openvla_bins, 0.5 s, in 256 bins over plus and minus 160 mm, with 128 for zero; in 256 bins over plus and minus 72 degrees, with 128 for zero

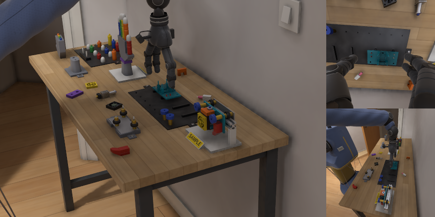R -4 -114 1834, 4 91 42, -42 -36 83, 126, tips 0 -75 177, 15 73 178, -15 73 178. Base. Camera 759, -5 -90 -42

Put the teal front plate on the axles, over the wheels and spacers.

136 136 144 128 129 128 213 128 128 128 128 128 128 128 128 128 128 128 128
